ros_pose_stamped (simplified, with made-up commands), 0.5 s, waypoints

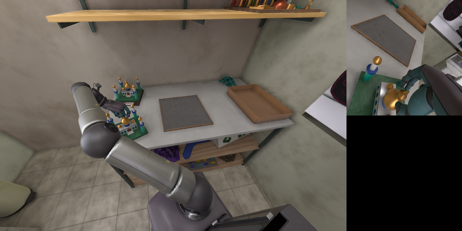R 595 151 969, 0 -4 -100, -32 -95 4, 30, tips 15 24 124, 24 69 125, 6 69 125, -10 40 63, -21 39 59. Base. Camera 15 117 1466, 62 -34 -71, -47 -88 0
pose: {position: {x: 0.5946, y: 0.1510, z: 0.9685}, orientation: {x: 0.986, y: -0.164, z: 0.004, w: 0.020}}
gripper: {position: 0.0301}
thumb: {thumb_x: 0.0150, thumb_y: 0.0240, thumb_z: 0.1238}
index: {index_x: 0.0242, index_y: 0.0692, index_z: 0.1252}
middle: {middle_x: 0.0060, middle_y: 0.0690, middle_z: 0.1252}
ring: {ring_x: -0.0100, ring_y: 0.0402, ring_z: 0.0630}
little: {little_x: -0.0214, little_y: 0.0391, little_z: 0.0587}
base: {forward: 0.0000, left: 0.0000, turn_left: 0.000}

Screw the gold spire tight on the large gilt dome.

pose: {position: {x: 0.5937, y: 0.1504, z: 0.9692}, orientation: {x: 0.940, y: 0.339, z: 0.009, w: 0.014}}
gripper: {position: 0.0300}
thumb: {thumb_x: 0.0152, thumb_y: 0.0240, thumb_z: 0.1238}
index: {index_x: 0.0234, index_y: 0.0697, index_z: 0.1252}
ring: {ring_x: -0.0100, ring_y: 0.0402, ring_z: 0.0662}
little: {little_x: -0.0214, little_y: 0.0391, little_z: 0.0597}
base: {forward: 0.0000, left: 0.0002, turn_left: 0.000}
